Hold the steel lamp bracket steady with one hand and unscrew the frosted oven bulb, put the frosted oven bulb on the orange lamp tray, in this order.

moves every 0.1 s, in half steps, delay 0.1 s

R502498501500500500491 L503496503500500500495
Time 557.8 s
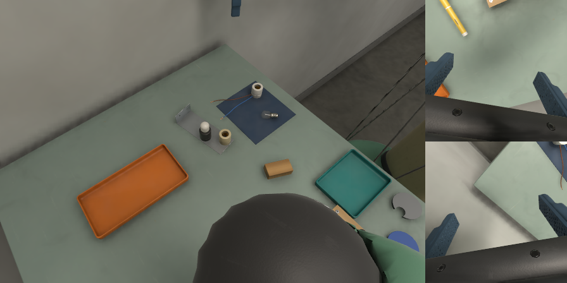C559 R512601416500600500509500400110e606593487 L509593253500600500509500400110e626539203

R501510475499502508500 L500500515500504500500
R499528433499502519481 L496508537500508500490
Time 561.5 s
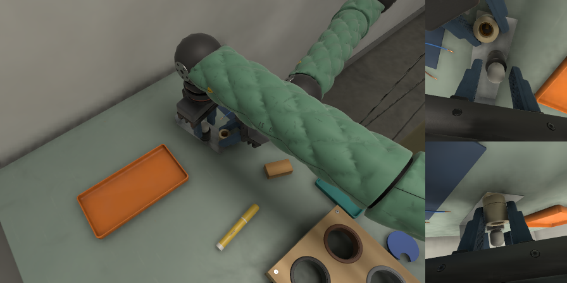C559 R504644339432573502498500400029e617610440 L494638342500600500436500424038e589567260

hold
hold
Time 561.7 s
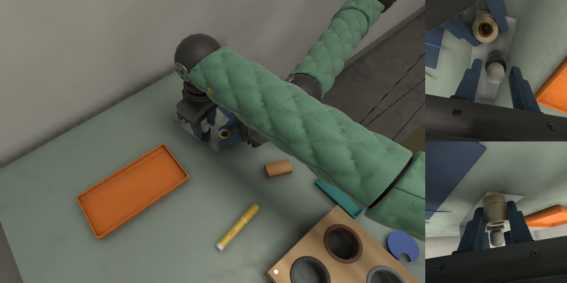C559 R504644339432573502498500400029e617610440 L494638342500600500436500424038e589567260

hold
L503494503
L505492504
hold
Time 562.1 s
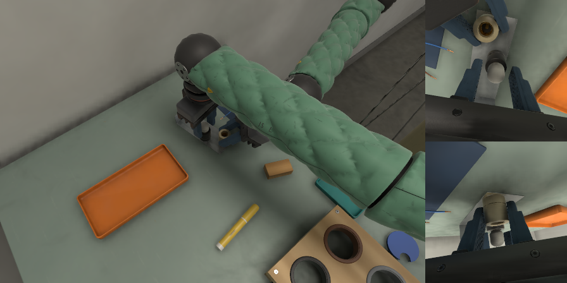C559 R504644339432573502498500400029e617610440 L494638342500600500436500424038e589567260

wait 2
L499498502500500500478
hold
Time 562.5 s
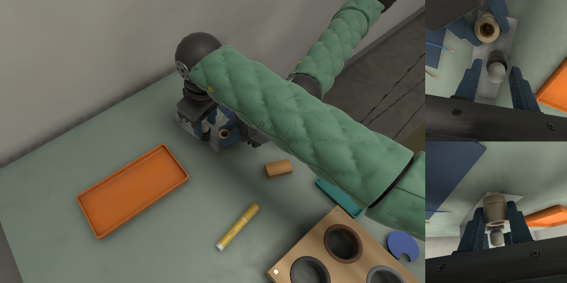C559 R504644339432573502498500400029e617610440 L494637342500600500436500423038e589567260

L500498500
L502498501500496500500
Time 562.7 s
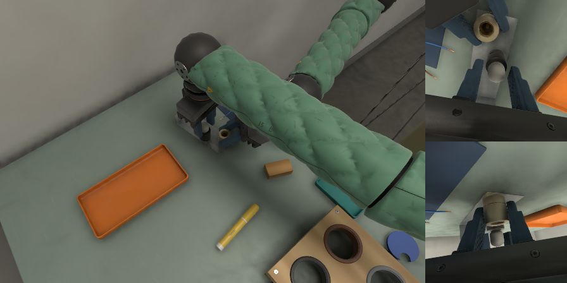C559 R504644339432573502498500400029e617610440 L494637342500600500436500423024e589567260

L502498501500480500500
L502498501500456500500
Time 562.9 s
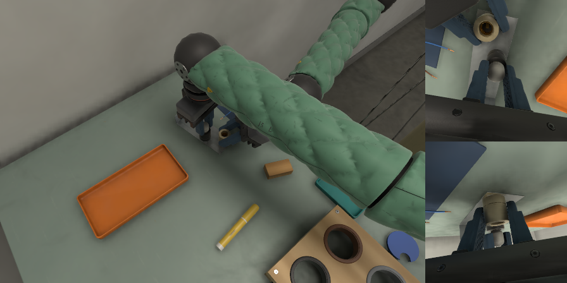C559 R504644339432573502498500400029e617610440 L494637342500600500436500423021e589567260

L501498503500424500494e506522522
L501498503500400500500
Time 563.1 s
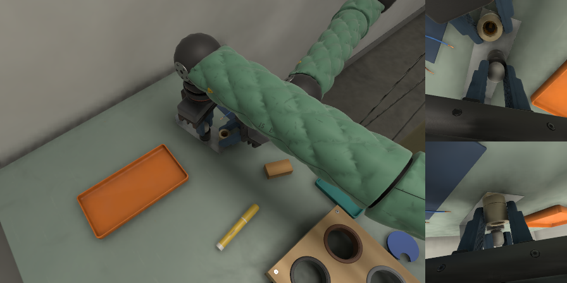C559 R504644339432573502498500400029e617610440 L494637342500600500448500415022e590569261

L502498501500388500500
L501498503500382500500
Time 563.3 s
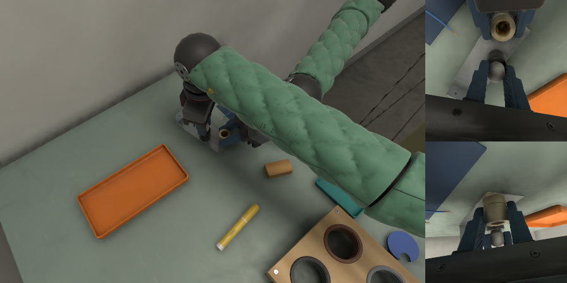C559 R504644339432573502498500400029e617610440 L494637342500600500479500402021e591572262

L501498503500382500500e518540542
L501498503500386500500
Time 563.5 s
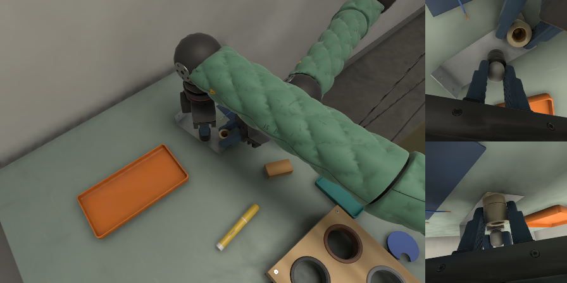C559 R504644339432573502498500400029e617610440 L494637342500600500521500402021e594577265

L502498501500386500500
L503498503500392500510
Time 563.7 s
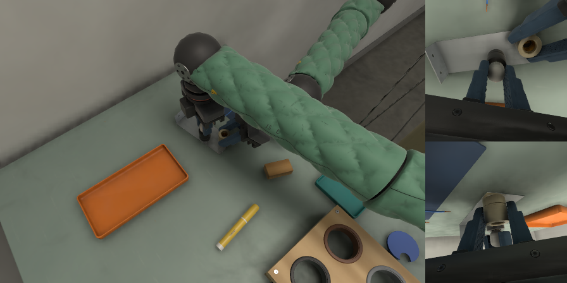C559 R504644339432573502498500400029e617610440 L494637342500600500558500418021e597581268

L503498503500430500509
Le498502516
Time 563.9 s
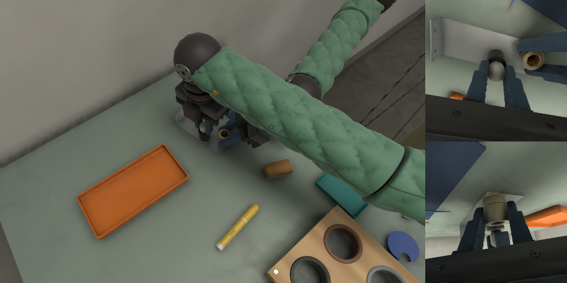C559 R504644339432573502498500400029e617610440 L494637342500600500585500447021e600585273

hold
L500496500500508500500
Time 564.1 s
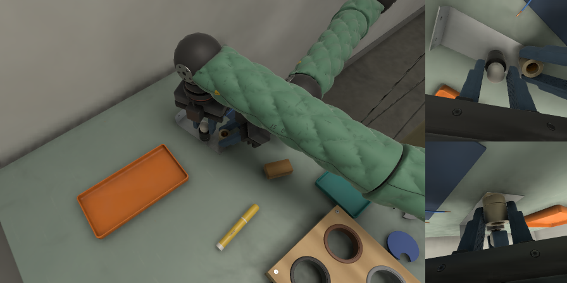C559 R504644339432573502498500400029e617610440 L494638343501600500591500458030e601586274

L502498501500546500500
L502496501500588500500
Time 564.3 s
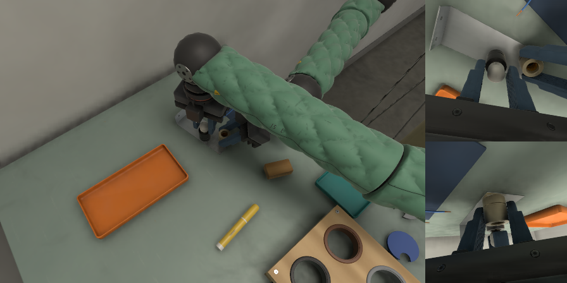C559 R504644339432573502498500400029e617610440 L494637342501600500590500456030e600586274

L502496501500612500500
L501496503502618501500e464452471
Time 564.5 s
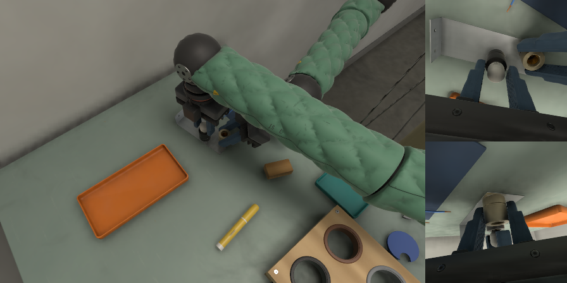C559 R504644339432573502498500400029e617610440 L494638342501600500573500432030e598583271

L502496501502618501500
L501494503502618501500
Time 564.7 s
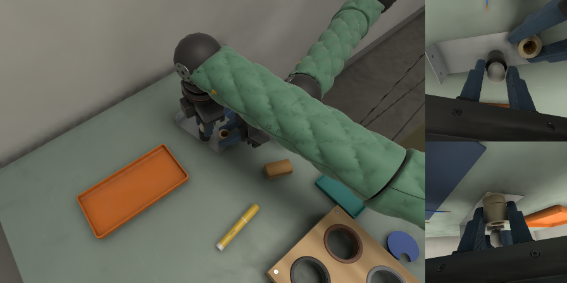C559 R504644339432573502498500400029e617610440 L494638342500600500540500408030e596578267

L501496503500616500500
L501496503500618500500
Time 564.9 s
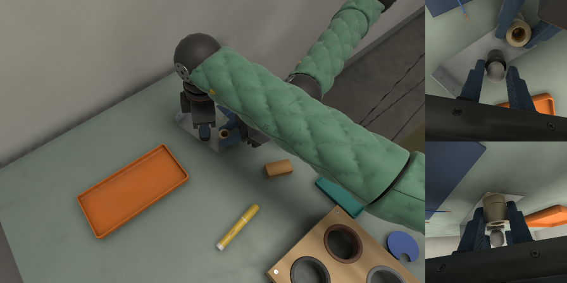C559 R504644339432573502498500400029e617610440 L494638342500600501488501401030e592572262

L502496501500616500500e468458487
L502496501500616500500
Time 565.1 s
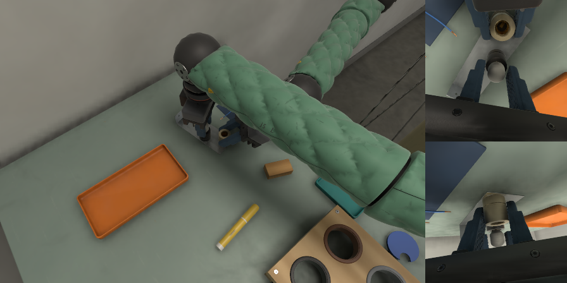C559 R504644339432573502498500400029e617610440 L494637342500600500448500414030e589568260

L501496503500616500500
L503496503500616500500
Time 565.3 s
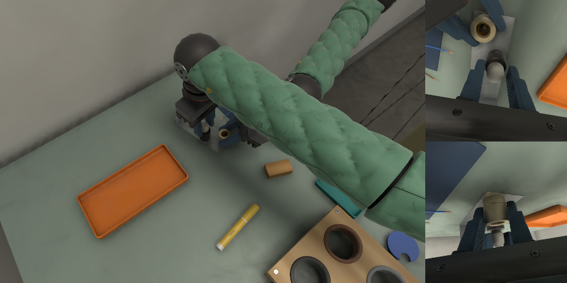C559 R504644339432573502498500400029e617610440 L494637342500600500425500434030e588565259

L502496501502616501500e474462496
L502496501502616501500
